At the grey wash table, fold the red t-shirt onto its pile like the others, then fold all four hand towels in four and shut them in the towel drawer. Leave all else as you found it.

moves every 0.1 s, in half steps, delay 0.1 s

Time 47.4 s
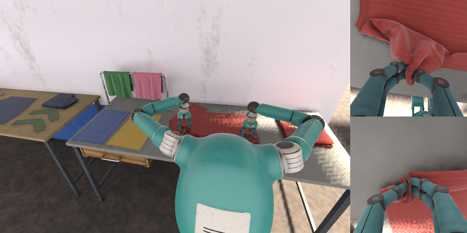C534 R612705484500600500403500524003t500490643i512511645m488511646e668644435 L509695498500600496600500491001t500510644i512491646m488492646e441644471

R497500484 L495508458494490501500
R497500484 L495510458496492499500
R497500484 L493512459496490499500
R497502484 L493514461496490501500
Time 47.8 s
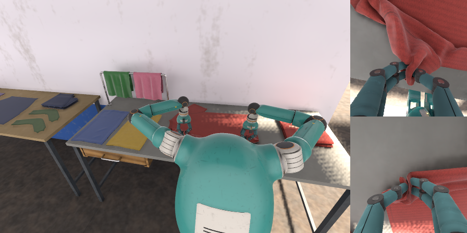C534 R611705480500600500403500524003t500490643i512511645m488511646e669644434 L508697490500600493600499498001t500510644i512491646m488492646e438643468

R500504486 L493518461496490501500
R500506486498500500500 L495524460498488500500
R500508486 L495530460498488500500
R500508486 L493532463498490500500
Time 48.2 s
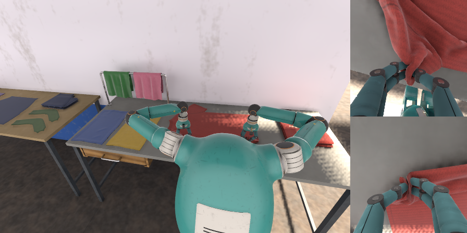C534 R611706477500600500403500524003t500490643i512511645m488511646e670644432 L507702481501600491600500506001t500510644i512491646m488492646e434644465

R500508486e505496495 L494532465498490500500
R500508490 L495530470498492498500e492500489
R501506492 L496526478498494498500i500508497
R501504496 L497518484498494500500
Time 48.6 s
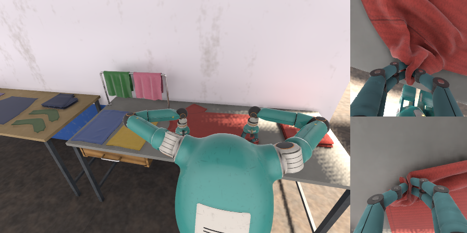C534 R611707475500600500403500524003t500490643i512511645m488511646e671644431 L506708474502599490599500512001t500510644i512491646m488492646e432644463

R501504496 L498512490
Lt500489495
R500500500
hold
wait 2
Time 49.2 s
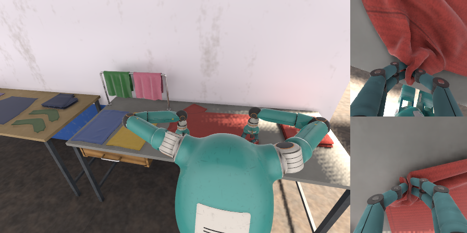C534 R611708474500600499403500524003t500490643i512511645m488511646e671644431 L506710473502599489599500514001t500510644i512491646m488492646e432645462

hold
L500496502
R500498502 L499494506500502500500
R500496502498500500500 L500488510
R499494504 L501482516498504500500
R499494506496500501500 L500476524498506500500
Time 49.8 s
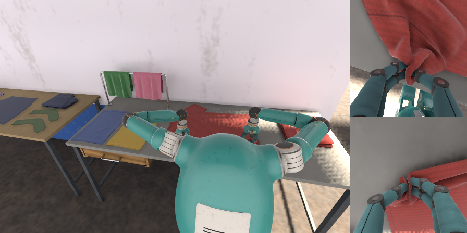C534 R611707475500600499403500524003t500490643i512511645m488511646e671644432 L506707475501599489599500512001t500510644i512491646m488492646e432644463

R501494506494500501500 L501472528498508500500
R501492508494500501500 L502468532496510499500
R500492510492500501500 L503466538496510499500
R500492512492500501500 L501470542498510500500
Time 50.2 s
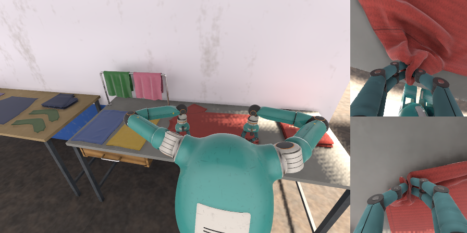C534 R611706476499600493403500524003t500490643i512511645m488511646e670644433 L506700483501599486600500505001t500510644i512491646m488492646e435643465

R502494512492500503500 L501474542498510500500
R502496512492500503500 L503476542498510500500
R502498514492500501500 L505480542496512501500
R503498516492500501500 L505486542496512501500
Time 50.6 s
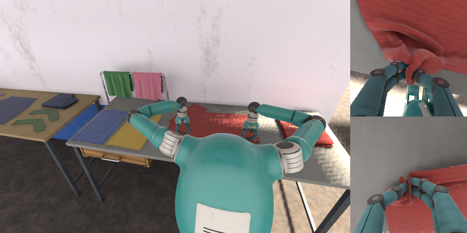C534 R612704479497599488403500524003t500490643i512511645m488511646e668644436 L507695491500599485600500498001t500510644i512491646m488492646e439644470

R503498516494500501500 L506492544498510500500
R501498516492500501500 L508496543498510500500
R503500516490500502500 L509498541496510501500
R505504517488500502500 L510504543496508501500
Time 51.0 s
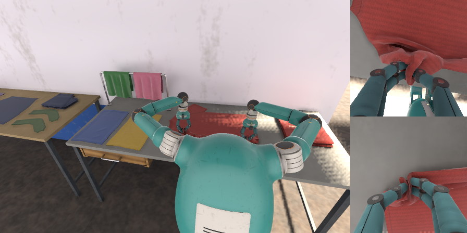C534 R612704482496598482403500524003t500490643i512511645m488511646e665645439 L508694500498598482599500489001t500510644i512491646m488492646e445645475

R503506520487500504500 L510508543496508501500e528494520
R504506522487500504500 L510510543496508501500e530486519
R504508522486500502500 L510512545496506501500e532496519
R504510522488500502500 L510518543496506501500
